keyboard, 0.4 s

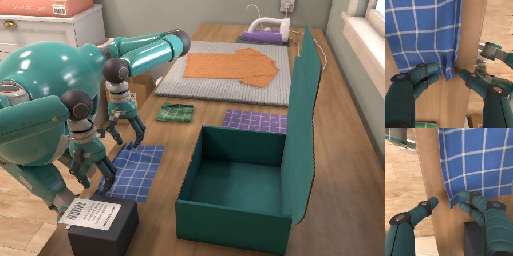R -255 590 674, 4 100 -1, 98 -4 -22, 36, tips 0 -28 146, 12 25 147, -12 26 147. L -206 592 882, 4 100 -1, -97 4 22, 37, tips 0 28 146, 12 -25 147, -12 -26 147. Base. Camera 1382, 0 53 85, 100 0 0

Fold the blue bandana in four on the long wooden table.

R> a8 r17 w2 q3 j2 z4 thumb 0 3 0 index 0 -3 0 middle 0 -2 0 L> a7 r18 w2 q3 j2 z3 thumb 0 -2 0 index 0 1 1 middle 0 1 1
